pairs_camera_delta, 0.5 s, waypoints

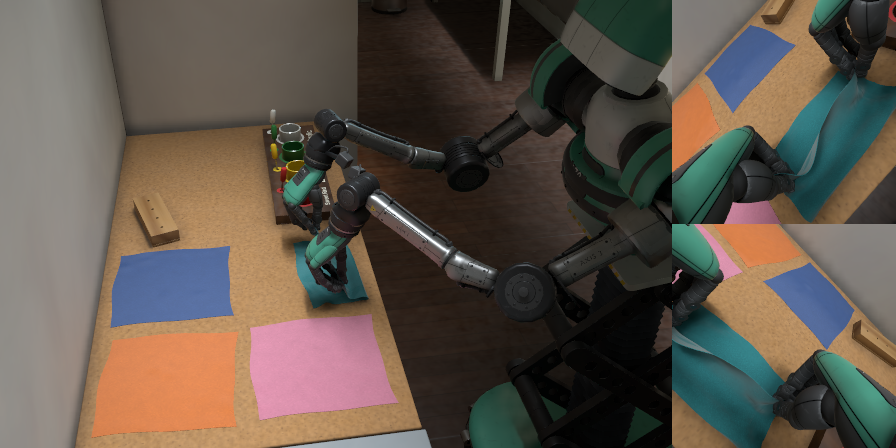R -48 6 1621, 26 78 57, -89 43 -17, 0, tips 14 42 125, 21 51 126, 4 48 126, -12 47 121, -28 49 109. L 6 104 1483, 33 76 56, 94 -21 -27, 0, tips 13 -41 126, 19 -51 126, 4 -48 126, -13 -47 121, -27 -48 110. Base. Camera 1763, -1 -83 -56

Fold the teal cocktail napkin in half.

R: position x=-26 y=+22 z=+11 rotation rx=+0.7 ry=+2.7 rz=-4.2 thumb thumb_x=+1 thumb_y=+10 thumb_z=-3 index index_x=-1 index_y=-7 index_z=-2 middle middle_x=+1 middle_y=-5 middle_z=-2 ring ring_x=+0 ring_y=+0 ring_z=+0 little little_x=+0 little_y=+0 little_z=+0 | L: position x=-22 y=+18 z=+7 rotation rx=+0.9 ry=+3.5 rz=-5.4 grip=+1 thumb thumb_x=+5 thumb_y=-27 thumb_z=-10 index index_x=+0 index_y=+15 index_z=-6 middle middle_x=+1 middle_y=+6 middle_z=-3 little little_x=+0 little_y=+0 little_z=+0 | base forward=+0 left=+0 turn_left=+0.0
